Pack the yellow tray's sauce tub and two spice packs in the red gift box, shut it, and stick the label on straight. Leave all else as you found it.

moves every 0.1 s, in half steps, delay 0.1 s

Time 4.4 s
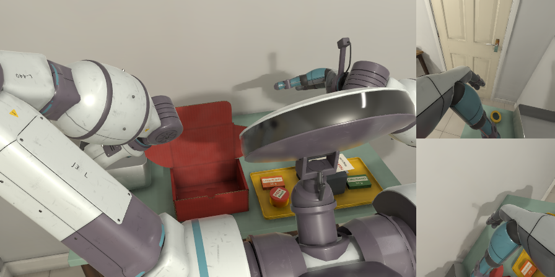C537 R547636489416533544554536576119t521486652i530630654m506630655e666681444 L420660439467580549583500556119t521513652i530370654m506370654e415552351

hold
R500496500e494504503 L500496500
R500486498e479512505 L500486500e490496497
R500472498e469512508 L500474498e482488496
R498460498e465502505 L500462498e482478496
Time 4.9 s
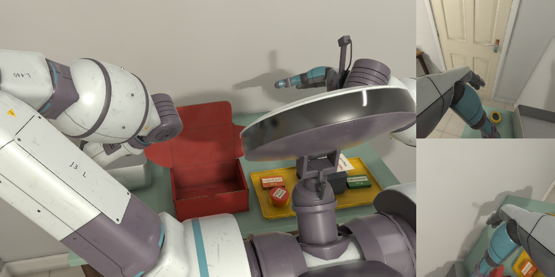C537 R548634489416533544554536576119t521486652i530630654m506630655e664682445 L420658439467580549583500556119t521513652i530370654m506370654e415551350

R498452500e463492507 L498452498e489468492
R500442500e460484511 L500442500502500500500e492464487
R500446500e467480508 L500446500e493464491
R500450500502500500500e473476502 L500450500e495462495
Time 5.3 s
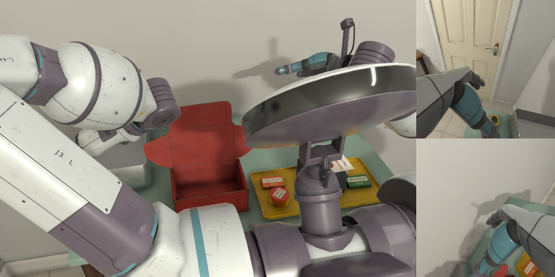C537 R548623489416532544554536576119t521486652i530630654m506630655e657680446 L420647438467580550583500556119t521513652i530370654m506370654e412545348

R500456500e480476499 L500456500e496462497
R500458500e482474500 L500458502e498462500
R500458500e482472500 L500458500e498462500
R500456500e480472499 L500456500e498460498
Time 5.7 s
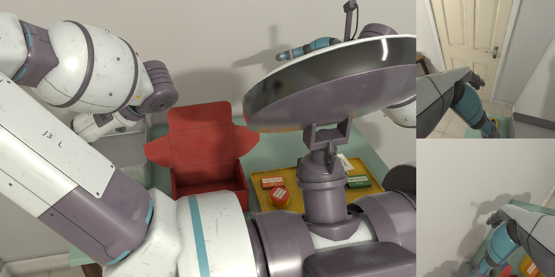C537 R548614488416532544554535577119t521486652i530630654m506630655e652675447 L420638438467580550583500556119t521513652i530370654m506370654e411538347

R500456500e480470501 L500454500e498460498
R500458500e480472499 L500456500e498462498
R500456502e478472501 L500456500e498462498
R498458500e478472499 L500458500e500460500
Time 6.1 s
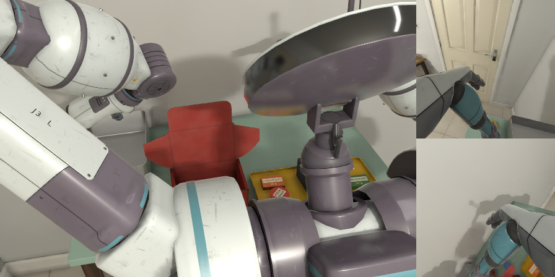C537 R548605489416532544554535577119t521486652i530630654m506630655e648669446 L420629438467580550583500556119t521513652i530370654m506370654e411530346

R498458500e476472499 L500458500e500458500
R500458500e474474497 L500458500e500458500
R500460500e470480496 L500458502e498460502
R500470502e471488490 L500468502e497462510
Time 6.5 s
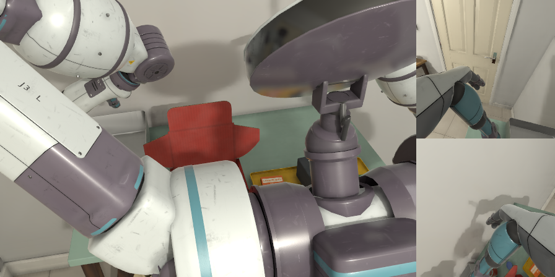C537 R547597489416532544554535577119t521486652i530630654m506630655e643664446 L420621438467580550583500556119t521513652i530370654m506370654e411521346

R500484502498500500500e469500488 L500482502498500500500e498470514
R499498504e473512492 L500496502e496486512
Re482512500
hold
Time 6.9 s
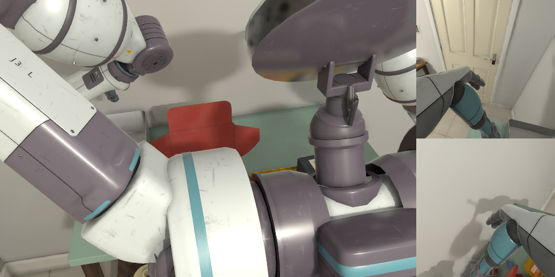C537 R547594489416533543554536576119t521486652i530630654m506630655e638664444 L420617439467581549583501556119t521513652i530370654m506370654e410515348

hold
hold
B499500500
L500500500 B491500500
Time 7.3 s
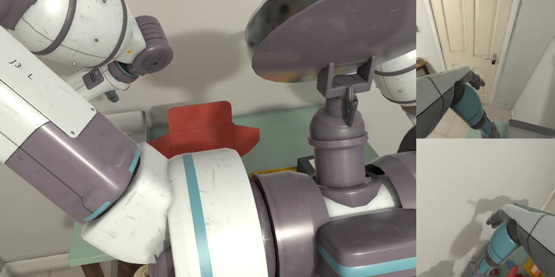C537 R547593489416533544554536576119t521486652i530630654m506630655e637664444 L420617439467581549583500556119t521513652i530370654m506370654e410516348

B477500499
B462500499
B449500498
B440501498
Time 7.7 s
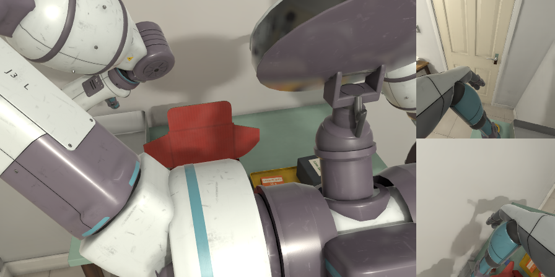C537 R548595483416533543554536576119t521486652i530630654m506630655e638664436 L421618433467581548583501556119t521514652i530370654m506370654e411516341

B436501498
B439501499
B445500499
B455500499
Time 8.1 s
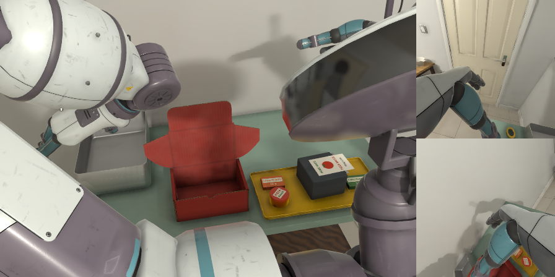C537 R553593455416532544554536576119t521486652i530630654m506630655e642664411 L425617406467580549583500555119t521513652i530370654m506370654e415516316

B468500499
B484500499
hold
hold
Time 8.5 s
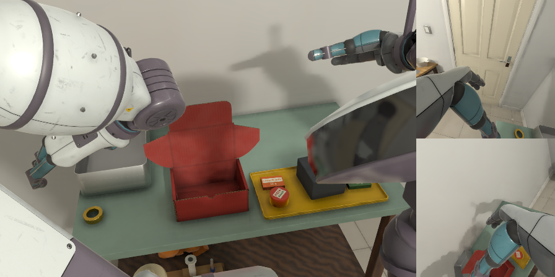C537 R556592440417532545555535576119t521486652i530630654m506630655e645664396 L428616391467580550584500555119t521513652i530370654m506370654e417516302

hold
hold
hold
hold
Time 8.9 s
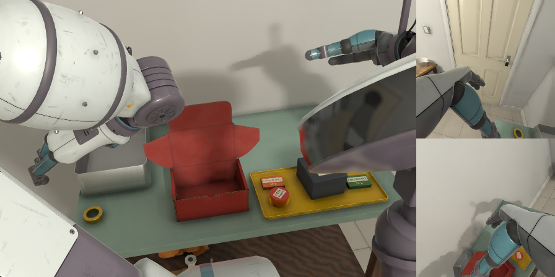C537 R556594443417533544554536576119t521486652i530630654m506630655e645664397 L427617394467581549584500555119t521513652i530370654m506370654e417516303

hold
hold
hold
hold
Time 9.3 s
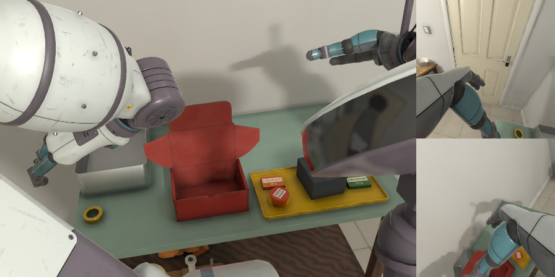C537 R556594443417533545555536576119t521486652i530630654m506630655e645664397 L427617393467581549584500555119t521513652i530370654m506370654e417516303

hold
Ri498500500m500488500
Ri495500500m500458491
Ri493500499m501433464
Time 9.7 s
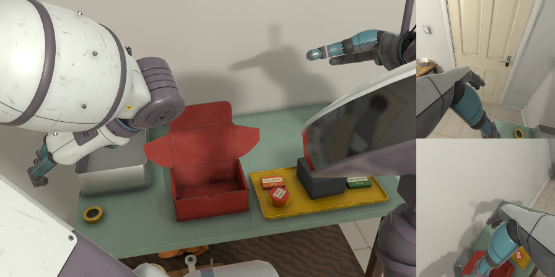C537 R556593442417533545554536576119t521486652i530630654m506628655e645664397 L428617393467580549584500555119t521513652i530370654m506370654e417516303

Ri494500499m503440445
Rm501468454
Rm500491477
Rm501497491
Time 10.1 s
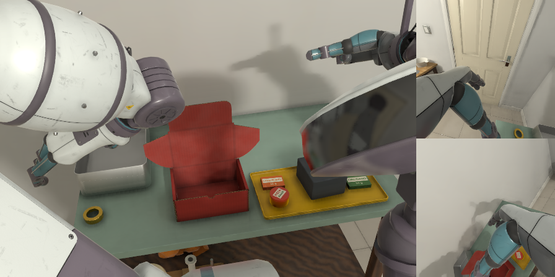C537 R556593442417533545554536576086t521486652i522629653m508555600e645664397 L428617393467580549584500555119t521513652i530370654m506370654e417516303

Rm501499494
Rm501500495
hold
hold
hold
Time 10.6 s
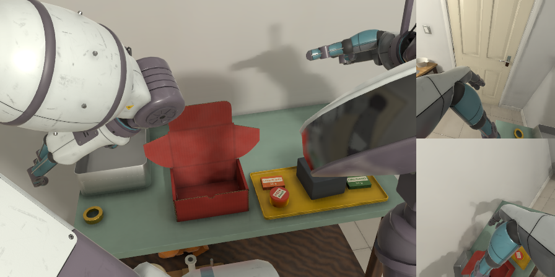C537 R556593442417533545554536576086t521486652i522629653m509554593e645664397 L428617393467580549584500555119t521513652i530370654m506370654e417516303

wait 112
L500502500
L498504498501498496500
L499508494501494490500e493504489
L497512490502492486500e492504481
L498514488502490482500e489506476
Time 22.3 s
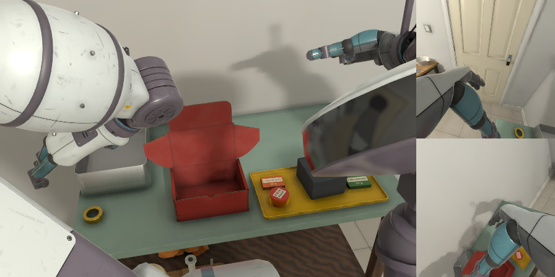C537 R556593442417533544554536576086t521486652i522629653m509554593e645664397 L428618393469581549582498557119t521513652i530370654m506370654e416516302

L498518486503488476500e484510472
L500520484506484471500e480512465
L504524482507480467500e477516461
L508524483507478461500e473520458
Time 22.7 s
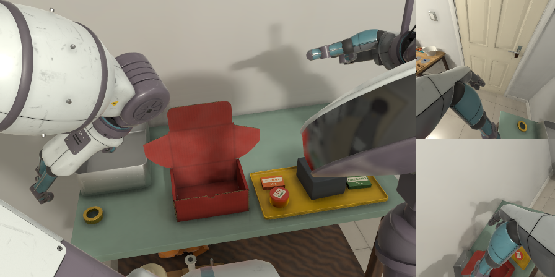C537 R556593442417533544554536576086t521486652i522629653m509554593e645664397 L428622390477584549576483563119t521514652i530370654m506370654e413518296

L514524486510476455500e472524452
L519520491513474451500e469528447
L525518493513472447500e467536447
L530510502516470444500e465540445
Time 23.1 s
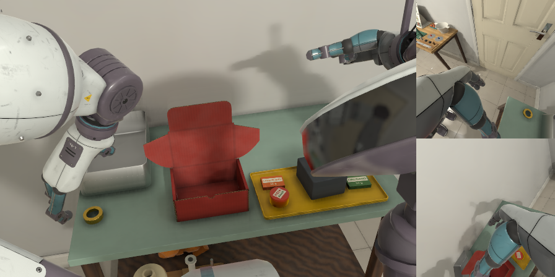C537 R556593442417532544554536576086t521486652i522629653m509554593e645664397 L431626387492585552558461572119t521514652i530370654m506370654e408523287

L533504508518468440500e463546445
L536496517521464436500e463550445
L537484525521462432500e461556444
L534472535522460428500e459564446
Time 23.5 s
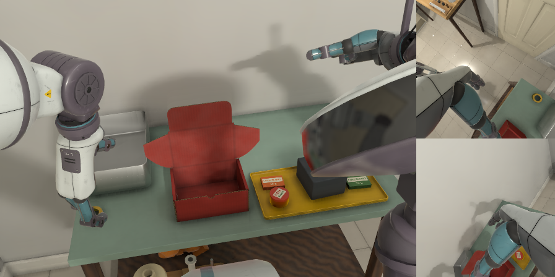C537 R556593442416532544554536576086t521486652i522629653m509554593e645664397 L439628389513575565514434574119t521514652i530370654m506370654e401531276

L528458544524458425500e459572448
L519448551524456425500e458576452
L509438556525454423500e459582458
L494430562523452420500e458588464
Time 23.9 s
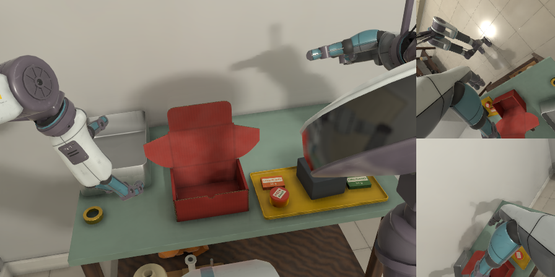C537 R556593442416533544554536576086t521486652i522629653m509554593e645664397 L446619398523553581457431558119t521514652i530370654m506370654e394544267

L477426564521452420500e462590471
L461426565517450420500e463592477
L447432564513450419500e464594485
L433440564511450419500e465596491
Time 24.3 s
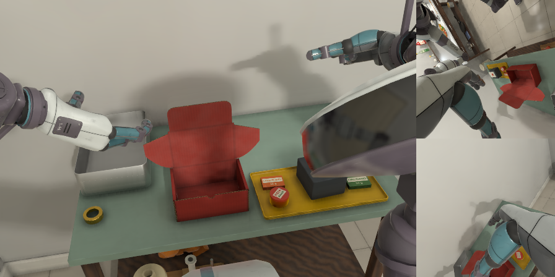C537 R556593442417533544554536576086t521486652i522629653m509554593e645664397 L442604412514531594411463525119t521514652i530370654m506370654e386560261

L423452562507450418500e468598500
L415468561501452419500e471594506
L415486559497454421500e475588519
L416504557492458424500
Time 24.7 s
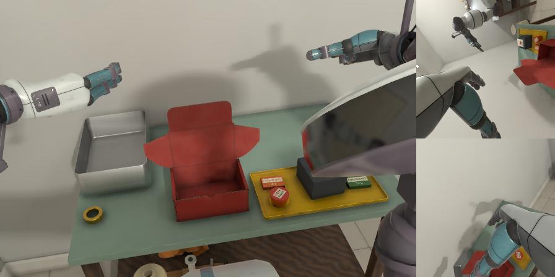C537 R556593442417533544554536576086t521486652i522629653m509554593e645664397 L426593425495526596402518490119t521514652i530370654m506370654e380577261

L424522554486460425500
L432534553481464429500
L447548551479468431500
L459558549475472434500e486570545
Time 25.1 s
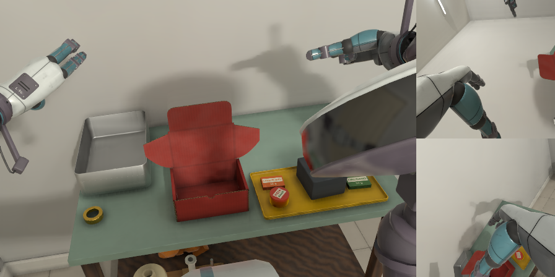C537 R556593442417533545554536576086t521486652i522629653m509554593e645664397 L410597436486542590431561461119t521514652i530370654m506370654e376591266

L476564547472474438500e489562551
L490568545467478443500
L505570541469484447500
L516566534468488451500e495538552
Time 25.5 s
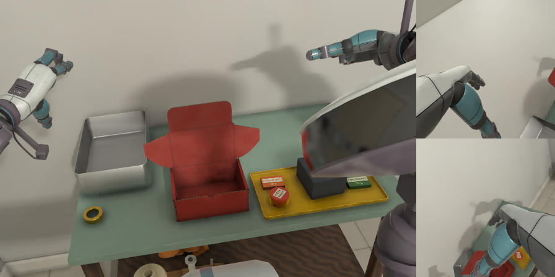C537 R556593442417533545555536576086t521486652i522629653m509554593e645664397 L405612445494564577471573438119t521514652i530370654m506370654e374604276

L526564530468490455500e497530552
L533558525467492459500e499524552
L540556517469496463500e500516546
L543548514470498470500
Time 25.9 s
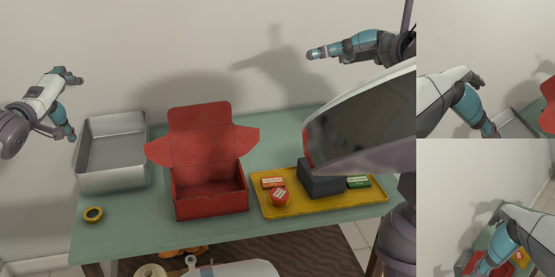C537 R556593442417533545555536576086t521486652i522629653m509554593e645664396 L411625450513579560499561421119t521514652i530370654m506370654e374610286

L543538512473498472500
L543536508475500476500
L540530503479502479500e503504535
L534522503480502483500e502496529
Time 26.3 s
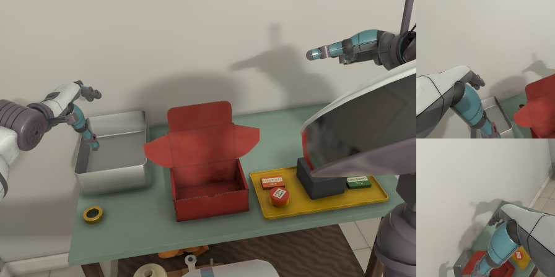C537 R556593442417533545555536576086t521486652i522629653m509554593e645664397 L420635452529585544511543410119t521514652i530370654m506370654e374614295

L530516502484502486500
L524514501487502490500
L518510498491500493500
L512506500495500495500
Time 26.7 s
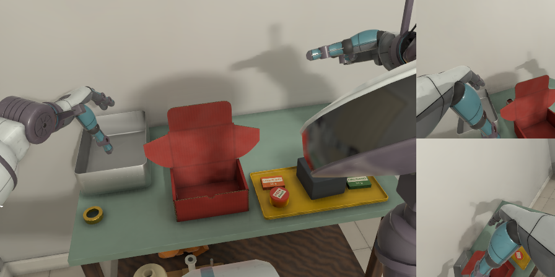C537 R556593442417533545555536576086t521486652i522629653m509554593e645664397 L427639452539586533513531406119t521514652i530370654m506370654e375614300

hold
hold
hold
hold
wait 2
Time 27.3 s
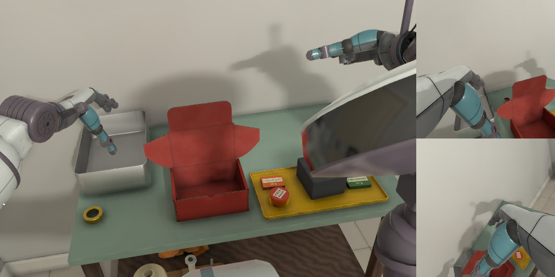C537 R556593442417533545554536576086t521486652i522629653m509554593e645664397 L428640452541586531514528405119t521514652i530370654m506370654e375614301

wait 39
R498502500500498498500
R496506501501496494500
R492508501501494492500
R490512501501490490500
R486514500502486486500e498500500
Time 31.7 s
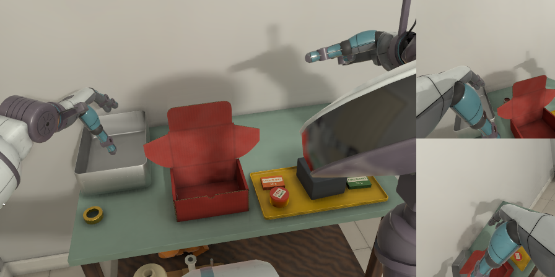C537 R555594442417535543554534577086t521486652i522629653m509554593e645664397 L428639452541586531514528405119t521514652i530370654m506370654e375614301

R486518502500484482500e498500500
R482522502503482480500e498498500
R482524502503480478500e504498499
R480530499503476474500e504498501
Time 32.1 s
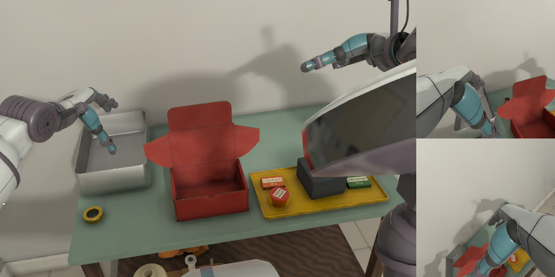C537 R552598442417543535550528582086t521486652i522629653m509554593e645664397 L428639452541586531514528405119t521514652i530370654m506370654e375614301

R478530499504474472500e504496501
R476534499504470472500e504498499
R478536499504468470500e504496499
R478540499506464469500e506498499
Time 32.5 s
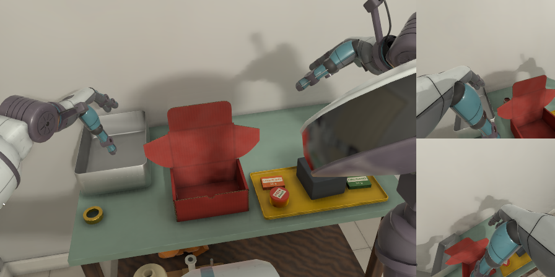C537 R548604442421557523539517590086t521486652i522629653m509554593e646663397 L429639452541586531514528405119t521514652i530370654m506370654e375614301

R478542497506462469500e506498499
R480544497506460469500e506498499
R482546496506458469500e506496499
R484548496508454469500e508498499
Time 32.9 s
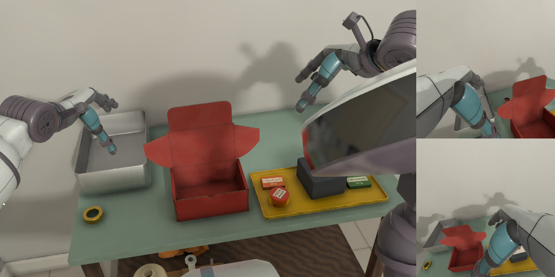C537 R544614441433574507517507598086t521486652i522629653m509554593e647662397 L428639452541586531514528405119t521514652i530370654m506370654e375614301

R486548496508452469500e508498499
R488550496510450471500e506496499
R490550497510450471500e508496497
R492552497510448473500
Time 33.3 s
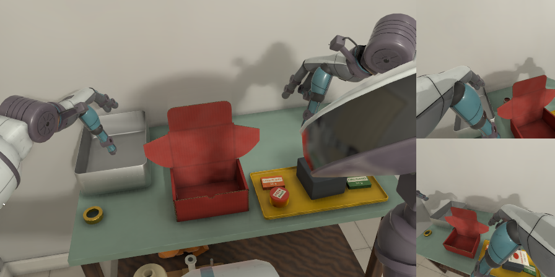C537 R541625439454589491481500598086t521486652i522629653m509554593e648661397 L428639452541586531514528405119t521514652i530370654m506370654e375614301

R494548497511446475500
R496550497511446477500
R498550500511446479500
R500548502511446481500
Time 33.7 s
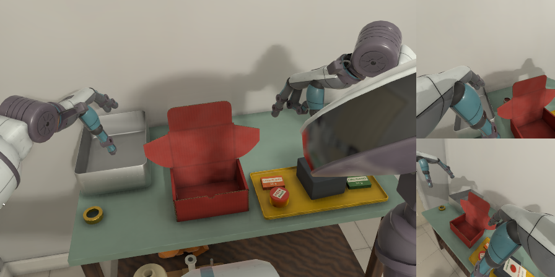C537 R541636438477596486446500584086t521486652i522629653m509554593e650660396 L428640452541586531514528405119t521514652i530370654m506370654e375614301

R501548504512444483500
R503546506512444485500e512496498
R503548506512446489500e512492498
R503544508513448492500e510492497
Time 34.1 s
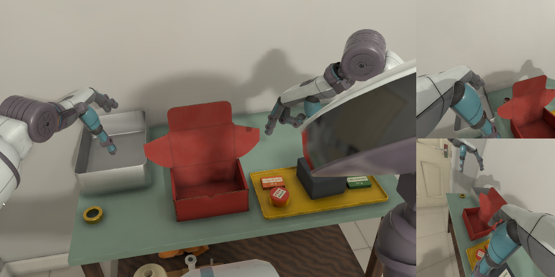C537 R542645439493599488421502561086t521486652i522629653m509554593e651659396 L428640452541586531514528405119t521514652i530370654m506370654e375614301

R503544508513448494500e508496497
R503544508513448496500e508496499
R503544510512450498500e508496499
R502540512512454500500e506496499
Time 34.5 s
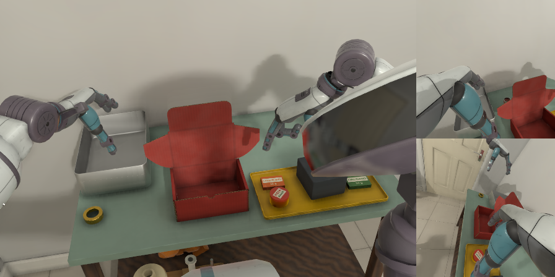C537 R543656441503600498403503523086t521486652i522629653m509554593e653658396 L428640452541586531514528405119t521514652i530370654m506370654e375614301

R504536515512456502500e506496497
R502538512512458502500e506496499
R500536512514460504500e506496499
R500534512512462504500e506496499
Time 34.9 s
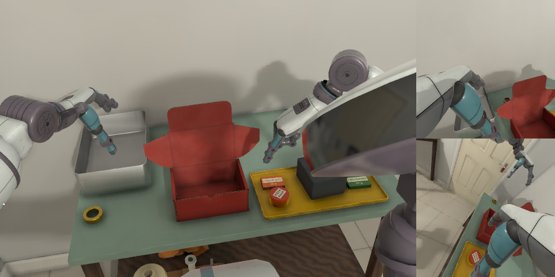C537 R543664444502600508400503491086t521486652i522629653m509554593e654657396 L428639452541586531514528405119t521514652i530370654m506370654e375614301

R502530514511464506500e504496499
R502528514511468506500e504496499
R500528512511470506500e506498499
R501526510511472508500e506496499
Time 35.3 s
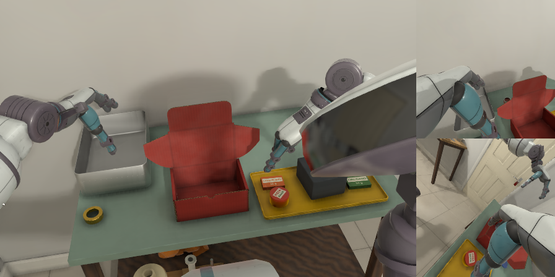C537 R543670447496599516406501466086t521486652i522629653m509554593e655657395 L428640452541586531514528405119t521514652i530370654m506370654e375614301

R501524510509476507500e504498499
R501520510507478505500e504496499
R499518510507480505500e502498500
R499516508507484505500e502498498
